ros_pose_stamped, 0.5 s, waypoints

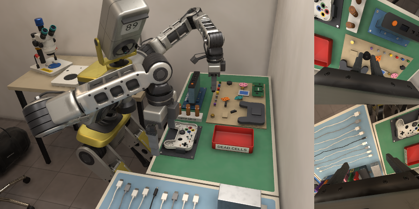R 354 -317 247, 0 0 -100, 0 100 0, 110. L 374 196 128, 0 0 -100, -23 97 0, 23. Base. Camera 607 -848 738, -37 75 -54, 92 39 -9
right_pose: {position: {x: 0.3537, y: -0.3170, z: 0.2472}, orientation: {x: 0.000, y: -1.000, z: 0.001, w: 0.000}}
right_gripper: {position: 0.1100}
left_pose: {position: {x: 0.3738, y: 0.1957, z: 0.1281}, orientation: {x: -0.114, y: 0.994, z: 0.002, w: 0.001}}
left_gripper: {position: 0.0227}
base: {forward: 0.0000, left: 0.0000, turn_left: 0.000}

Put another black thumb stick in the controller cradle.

right_pose: {position: {x: 0.3536, y: -0.3175, z: 0.2470}, orientation: {x: 0.000, y: -1.000, z: 0.000, w: 0.000}}
left_pose: {position: {x: 0.3238, y: -0.0011, z: 0.1116}, orientation: {x: -0.081, y: 0.997, z: -0.001, w: 0.000}}
left_gripper: {position: 0.0196}
